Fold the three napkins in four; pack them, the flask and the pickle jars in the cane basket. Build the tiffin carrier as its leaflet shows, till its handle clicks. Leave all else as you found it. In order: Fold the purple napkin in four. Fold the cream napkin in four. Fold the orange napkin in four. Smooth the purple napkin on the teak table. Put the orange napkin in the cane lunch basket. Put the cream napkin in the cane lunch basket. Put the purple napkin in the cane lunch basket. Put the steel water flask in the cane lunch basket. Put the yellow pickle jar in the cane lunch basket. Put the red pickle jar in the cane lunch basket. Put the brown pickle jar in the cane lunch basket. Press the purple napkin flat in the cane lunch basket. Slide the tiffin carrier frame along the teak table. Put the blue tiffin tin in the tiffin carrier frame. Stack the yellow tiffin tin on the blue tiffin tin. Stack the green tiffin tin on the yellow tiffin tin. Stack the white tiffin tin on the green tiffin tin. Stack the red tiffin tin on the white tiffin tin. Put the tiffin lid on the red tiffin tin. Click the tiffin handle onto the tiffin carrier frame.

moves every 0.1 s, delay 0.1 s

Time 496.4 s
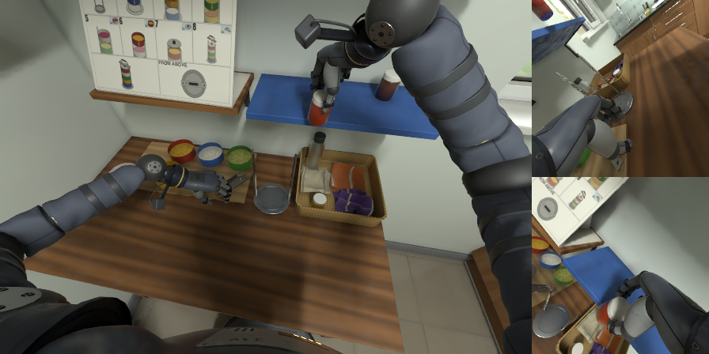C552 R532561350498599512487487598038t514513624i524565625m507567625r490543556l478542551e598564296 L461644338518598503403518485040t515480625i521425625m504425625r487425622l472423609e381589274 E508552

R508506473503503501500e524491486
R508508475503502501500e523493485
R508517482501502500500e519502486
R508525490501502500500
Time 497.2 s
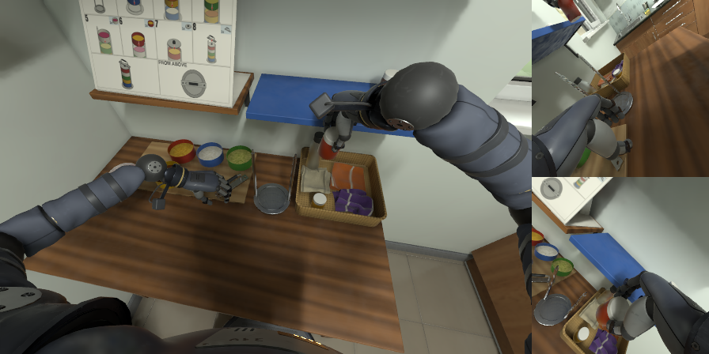C552 R539576337498598519494481598038t516513624i524566625m507567625r490543556l478542551e612568285 L461644338518598503403518485040t515480625i521425625m504425625r487425622l472423609e381589274 E508552

R507529493501502500500
R506529495500502500500
R502529499499502500500
R499529502498502500500
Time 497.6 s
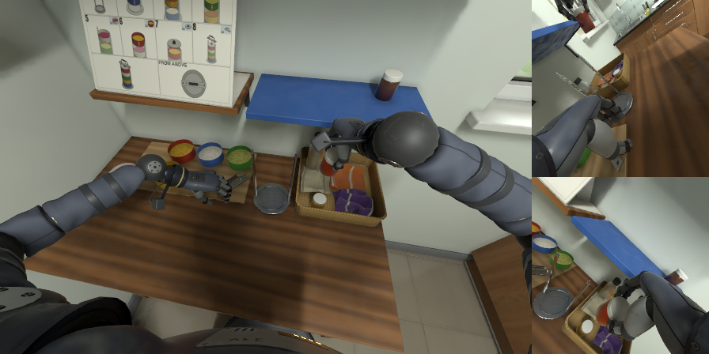C552 R542590335499598519497481598038t516513624i524565625m507567625r490543556l478542551e615577278 L461644338518598503403518485040t515480625i521425625m504425625r487425622l472423609e381589274 E508552

R497530503497503500500
R497530503497503500500
R497529503498503500500
R498529503498502500500
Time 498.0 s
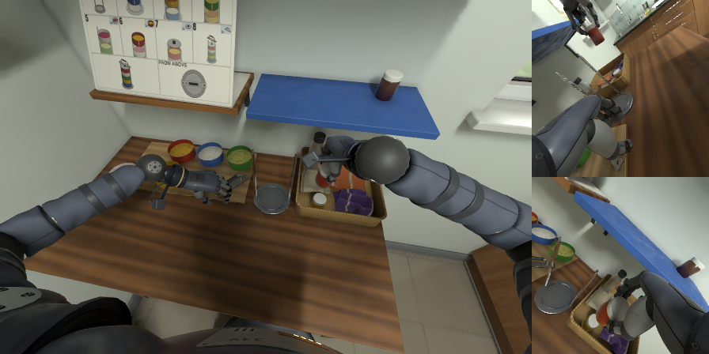C552 R541604336500599515501485599038t516513624i524566625m507567625r490543556l478542551e613584276 L461644338518598503403518485040t515480625i521425625m504425625r487425622l472423609e381589274 E508552

R498529503497502500500
R498528504497503500500
R498524510497503500500
R499520518497502500500t500526495
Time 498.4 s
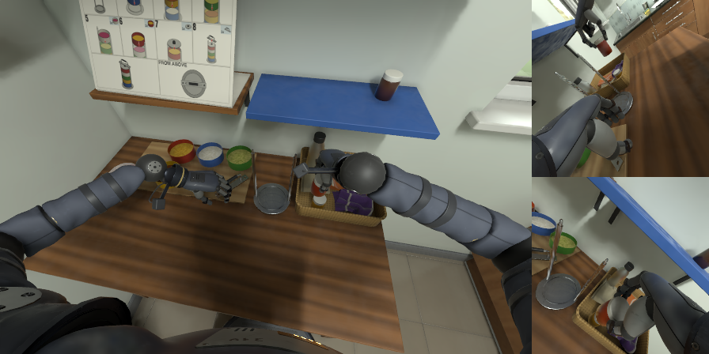C552 R540616338500599511505489599038t516513624i524566625m507567625r490543556l478542551e610589275 L461644338518598503403518485040t515480625i521425625m504425625r487425622l472423609e381589274 E508552

R499518522497502500500
R499517521497502500500
R499516521497502500500
R499516521497501501500
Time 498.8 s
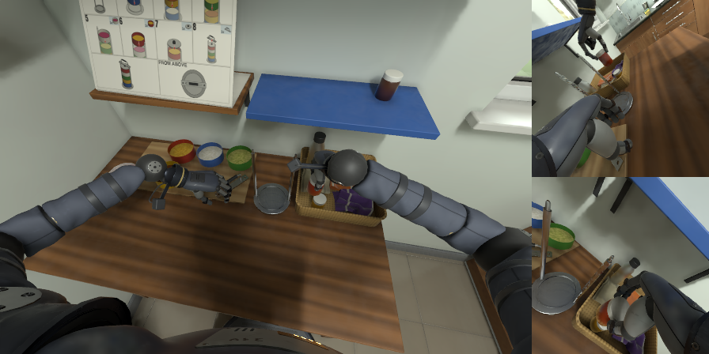C552 R540625347500600506508494599038t515513624i524565625m507567625r490543556l478542551e606591278 L461644338518598503403518485040t515480625i521425625m504425625r487425622l472423609e381589274 E508552

R500516520497501501500
R500516519497502500500
R500517517497501500500
R501518513
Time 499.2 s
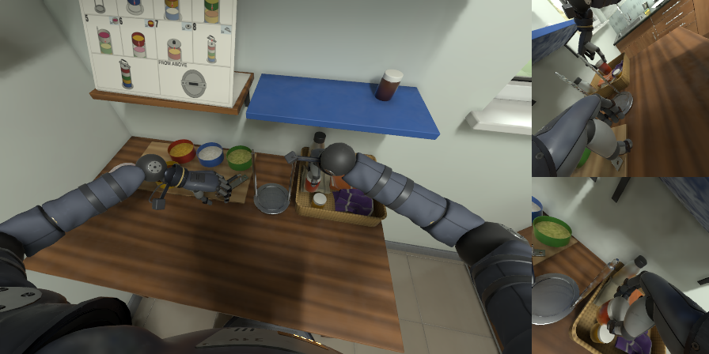C552 R539632355500600501511499599038t515513624i524565625m507567625r490543556l478542551e601593281 L461644338518598503403518485040t515480625i521425625m504425625r487425622l472423609e381589274 E508552

R501520508499500500500
R501521503e497505499
R500520500t502526495m499487495e498505497
R500519500e498506496
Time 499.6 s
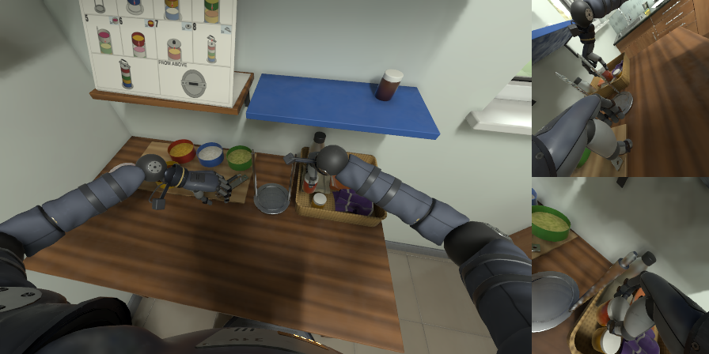C552 R540640358500600499510501599038t515513624i524565625m507567625r490543556l478542551e599594281 L461644338518598503403518485040t515480625i521425625m504425625r487425622l472423609e381589274 E508552

R500519500e497507496
R500519499e497507496
R500517499e497506497
R500515500e498505498
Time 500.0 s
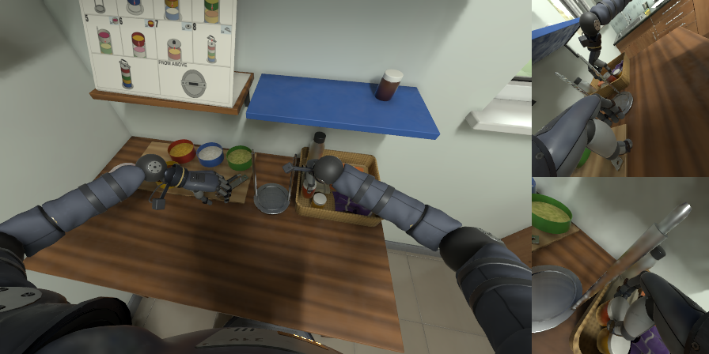C552 R540650358500600499510501599038t515513624i524565625m507567625r490543556l478542551e598598279 L461644338518598503403518485040t515480625i521425625m504425625r487425622l472423609e381589274 E508552

R500509500
hold
hold
hold
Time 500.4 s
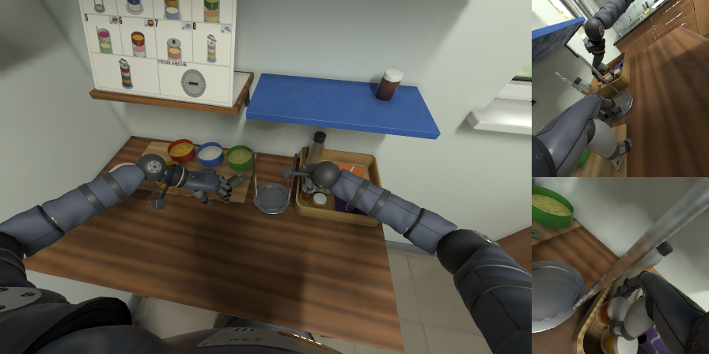C552 R540653358500600499510501599038t515513624i524565625m507567625r490543556l478542551e597598279 L461644338518598503403518485040t515480625i521425625m504425625r487425622l472423609e381589274 E508552

hold
R501501500
R501502500
R501503500
R500504500501500500500
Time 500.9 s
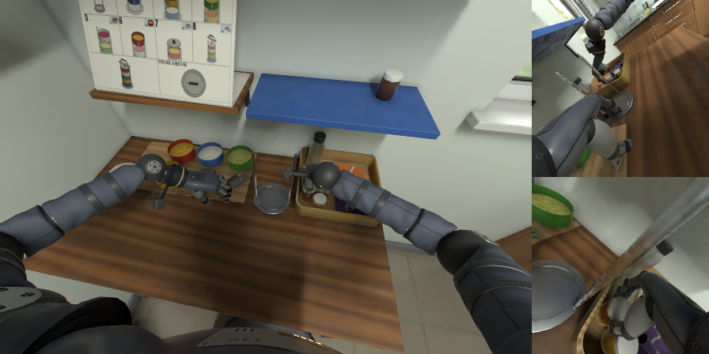C552 R540654358500600499511501599038t515513624i524565625m507567625r490543556l478542551e597599279 L461644338518598503403518485040t515480625i521425625m504425625r487425622l472423609e381589274 E508552

R500504500
R501504500
R501503501
R500503500
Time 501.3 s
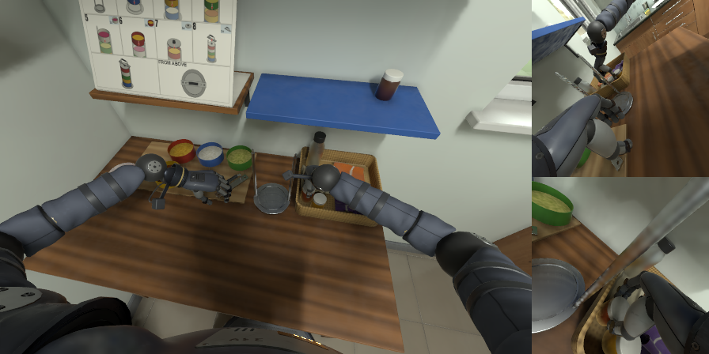C552 R540656359500600500511500599038t515513624i524565625m507567625r490543556l478542551e597599278 L461644338518598503403518485040t515480625i521425625m504425625r487425622l472423609e381589274 E508552

hold
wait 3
R500501501t501513499i499494499m500493498
Rt500501500i500499500m500499500
R501502500t500499500i500502500m500502500
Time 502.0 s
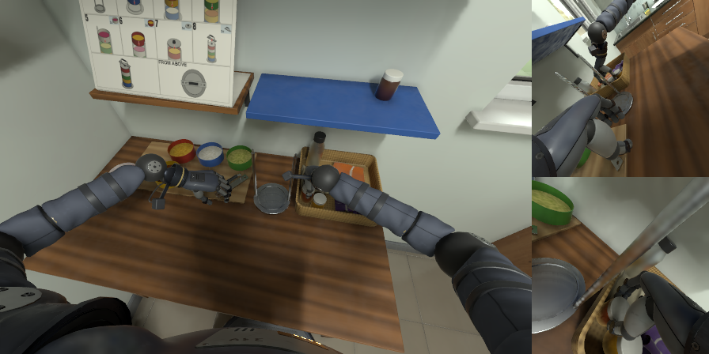C552 R540656359500600500510500599040t515512624i524566626m507567625r490543556l478542551e597600279 L461644338518598503403518485040t515480625i521425625m504425625r487425622l472423609e381589275 E508552

Rt500498500i500503500m500503500
Rt500497500i500505500m500504500
Rt500495500i500512500m500512500r500499502l500499501
R500500500i500512500r500500504l501498505
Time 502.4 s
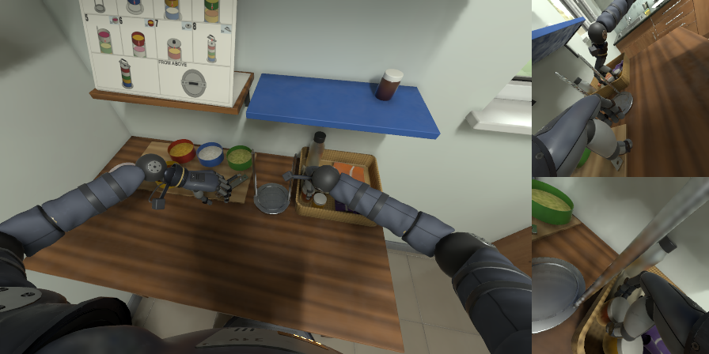C552 R540657359500600500511500599049t515508624i524571626m507573625r490543556l478542551e597600278 L461644338518598503403518485040t515480625i521425625m504425625r487425622l472423609e381589274 E508552

Rt500499500m500508500r500499504l500499504
Rt500504500r500497504l501498504
Rt500505500i500503500m500502500r500497504l500499504
Rr500500503l501499504
